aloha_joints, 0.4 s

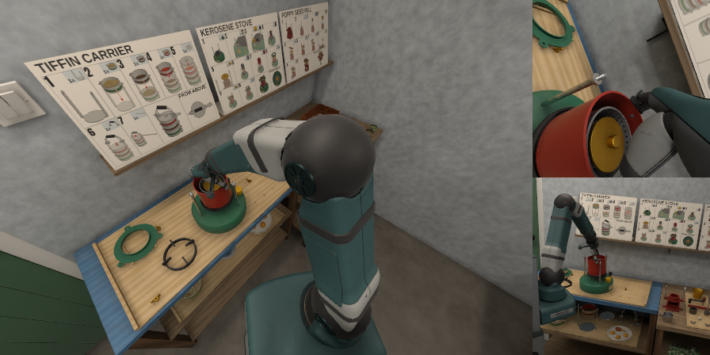R joints -34 15 116 8 -29, 513 296 216, 27 -18 -95, 55 84 0, 96, tips 16 -21 117, 23 115 117, 5 112 123. Torso joints 624. Base. Camera 17 161 773, 65 -10 -75, -15 -99 0
[-0.586, 0.267, 2.027, 0.135, -0.513, 1.00, 0.016, -0.021, 0.117, 0.023, 0.115, 0.117, 0.005, 0.112, 0.123, 0.624, 0.000, 0.000, 0.000]

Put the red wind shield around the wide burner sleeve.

[-0.590, 0.273, 2.035, 0.119, -0.513, 1.00, 0.012, -0.017, 0.118, 0.021, 0.096, 0.123, 0.005, 0.096, 0.125, 0.624, 0.000, 0.000, 0.000]
